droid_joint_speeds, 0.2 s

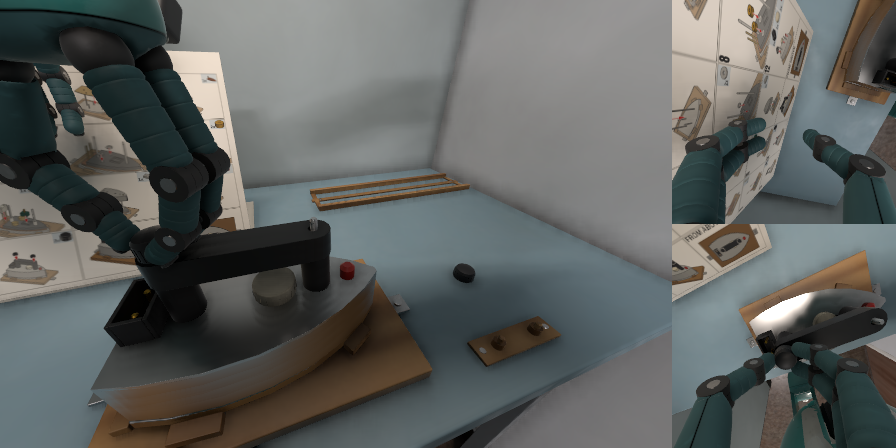R joints 119 25 -91 102 -73 70 19, 329 89 148, -1 1 -100, -19 -98 -1, 16, tips 0 -17 145, 12 16 146, -12 15 146. L joints 106 71 -88 101 -75 83 -109, 476 242 192, 0 0 -100, -93 -36 -1, 40, tips 0 30 146, 12 -27 146, -12 -28 147. Torso joints 472. Base. Head -8 32. Camera 196 -12 226, 84 -12 -53, -14 -99 0

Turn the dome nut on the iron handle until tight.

[0.16, -0.01, -0.18, -0.02, 0.16, -0.16, 1.97, 0.99, 0.000, 0.000, 0.000, 0.000, 0.000, 0.000, 0.000, 0.000, 0.000, 0.00, -0.01, 0.00, -0.01, 0.00, 0.00, 0.00, 0.68, 0.000, 0.000, 0.000, 0.000, 0.000, 0.000, 0.000, 0.000, 0.000, 0.000, 0.000, 0.000, 0.00, 0.00, 0.00]
